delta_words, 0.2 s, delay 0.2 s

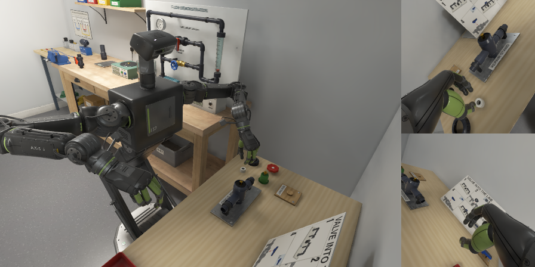R -112 491 443, 33 94 -9, 90 -34 -26, 30, tips 15 24 124, 24 69 125, 7 70 125, -10 40 66, -21 39 60. L 239 636 848, 0 100 0, -48 0 88, 22, tips 15 -29 124, 24 -65 125, 6 -65 125, -10 -40 66, -21 -39 59. Base. Camera 713, 3 51 86, 100 -5 0

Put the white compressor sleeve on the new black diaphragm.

R near 1 tipaway 0 close 1t500500500i500500500r500500500l500500499 L right 1 down 7 away 3 tipaway 0 close 1t500501500i500500500m500500500r500501500l500500500 B500500500
